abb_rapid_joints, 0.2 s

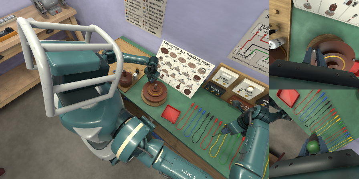R joints 118 83 -111 92 -86 97 -54, 401 -508 272, 0 0 -100, 89 -46 0, 29. L joints 67 14 -79 77 -113 90 63, 495 32 91, 0 0 -100, 3 -100 0, 17. Torso joints 449. Base. Camera -10 -288 928, 36 37 -85, 67 -74 -3
T_ROB_R: MoveAbsJ [117.7,82.8,-110.8,92.1,-86.3,96.7,-54.0], vmax, fine, tool0;
T_ROB_R: g_MoveTo 28.8;
T_ROB_L: MoveAbsJ [67.2,14.1,-79.2,77.0,-112.6,89.7,62.8], vmax, fine, tool0;
T_ROB_L: g_MoveTo 16.8;
Set_torso [448.9];
Set_base [0.0,0.0,0.0];

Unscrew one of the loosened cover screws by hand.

T_ROB_R: MoveAbsJ [117.7,82.8,-110.7,92.1,-86.3,96.8,-54.0], vmax, fine, tool0;
T_ROB_R: g_MoveTo 0.4;
T_ROB_L: MoveAbsJ [69.2,14.4,-82.2,77.0,-110.3,87.8,35.4], vmax, fine, tool0;
